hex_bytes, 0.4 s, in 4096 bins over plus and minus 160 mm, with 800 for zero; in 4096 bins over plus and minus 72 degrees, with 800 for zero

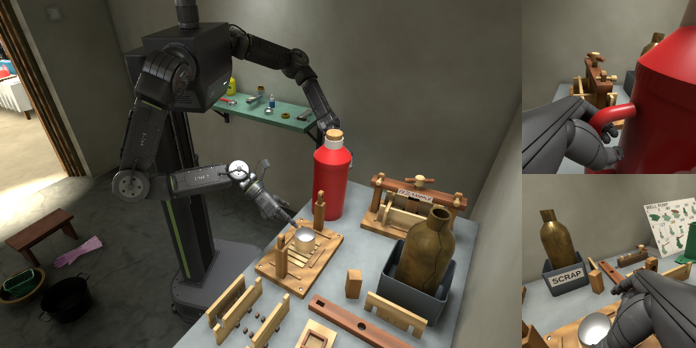R 60 616 689, 73 67 13, 18 0 -98, 60, tips 13 -11 103, 13 87 104, 5 37 62, -8 33 55, -18 33 50. L 256 627 940, -37 67 -65, -87 1 50, 12, tips 13 -27 104, 18 -51 106, 3 -52 105, -10 -52 102, -24 -54 92. Base. Camera 769, -3 56 83, 100 5 0

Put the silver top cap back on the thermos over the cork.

6E38549287B180484F425800800800800800800800800800800800800800800800800800800800800800D9F800800800800800800800800800800800800800800800800800800
